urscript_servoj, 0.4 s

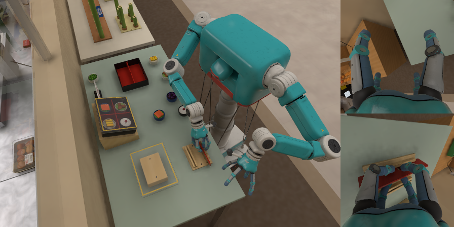R joints 71 -4 -68 68 61 -59 50, 399 227 36, 11 53 -84, 82 43 38, 21, tips 0 -16 121, 19 0 123, 0 19 123, -16 0 122. L joints 3 70 9 130 -128 87 -56, 413 466 154, 57 16 -81, 5 -99 -16, 126, tips 0 73 123, 73 0 123, 0 -73 123, -73 0 123. Torso joints 465. Base. Camera 805 621 1107, -29 -51 -81, -84 54 -3
servoj([1.2397, -0.0784, -1.1862, 1.1891, 1.0573, -1.0257, 0.8665]) # right
rq_move(213) # right
set_thumb([0.000, -0.016, 0.121]) # right
set_index([0.019, 0.000, 0.123]) # right
set_middle([0.000, 0.019, 0.123]) # right
set_ring([-0.016, 0.000, 0.122]) # right
servoj([0.0461, 1.2246, 0.1509, 2.2726, -2.2293, 1.5233, -0.9810]) # left
rq_move(0) # left
set_thumb([0.000, 0.073, 0.123]) # left
set_index([0.073, 0.000, 0.123]) # left
set_middle([0.000, -0.073, 0.123]) # left
set_ring([-0.073, 0.000, 0.123]) # left
set_torso([0.465])
set_base([0.000, 0.000, 0.0000])

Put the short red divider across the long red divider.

servoj([1.2413, -0.0613, -1.1825, 1.2206, 1.0552, -1.0422, 0.8822]) # right
rq_move(197) # right
set_thumb([0.000, -0.023, 0.124]) # right
set_index([0.020, 0.000, 0.123]) # right
set_middle([0.000, 0.020, 0.123]) # right
set_ring([-0.022, 0.000, 0.124]) # right
servoj([0.0470, 1.2249, 0.1512, 2.2737, -2.2284, 1.5249, -0.9799]) # left
